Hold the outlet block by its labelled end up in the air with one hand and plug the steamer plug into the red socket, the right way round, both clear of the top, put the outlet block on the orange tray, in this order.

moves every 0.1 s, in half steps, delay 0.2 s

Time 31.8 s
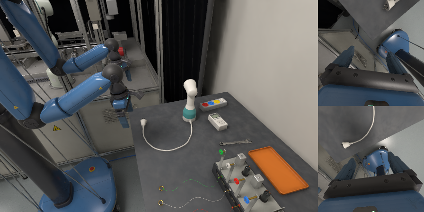C538 R463629388508599507495507400094e386596360 L444629467511599497440504420094e362594461

hold
B500499502
B501496508
B501492516
B502487523
B503483531
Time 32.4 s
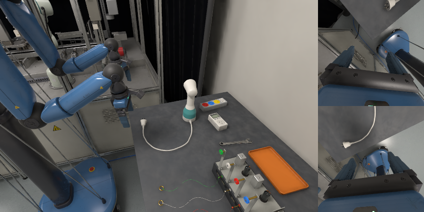C538 R463629390508599507497507400094e387596360 L443629468511599497441504419094e362594460

B503480538
B504477545
B505473551
B506470557
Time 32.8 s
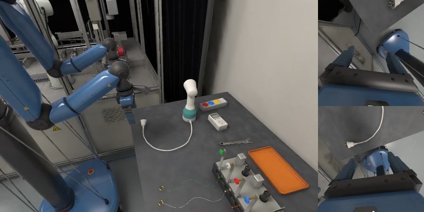C538 R468629395507599508507507401094e394596358 L440629471511599498450504413094e360594456

B506468563
L502500499 B507466567
B507463571
B508461575
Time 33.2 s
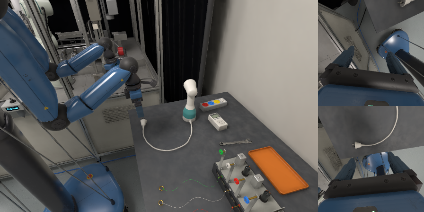C538 R475629407505599509525507404094e408596357 L433629476512599500467504406094e357594447

B508460578
B509459579
B509458581
B509458582
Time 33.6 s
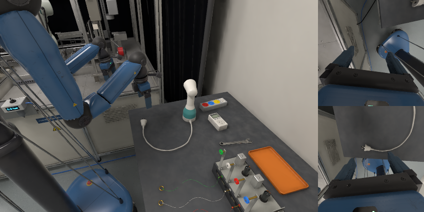C538 R480629423503599510547507412094e427596359 L423629481511599503490504401094e356594435

B509459581
B509459579
B508460577
B507461575
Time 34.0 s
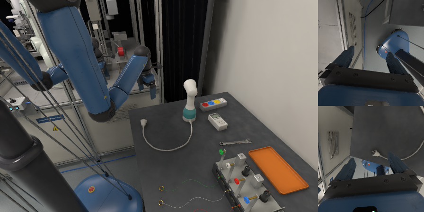C538 R481629441500599510568507427094e446596366 L412629483510599505515504401094e359594422

B507463572
B507465568
B507467563
B506470557
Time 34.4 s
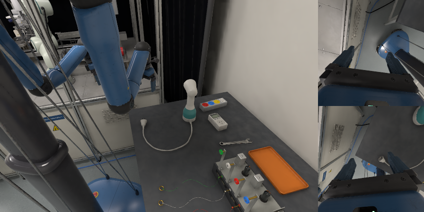C538 R479629458498599510583507444094e462596377 L402629483509599508537504407094e364594411

B505474552
B504477546
B503480539
B502483532
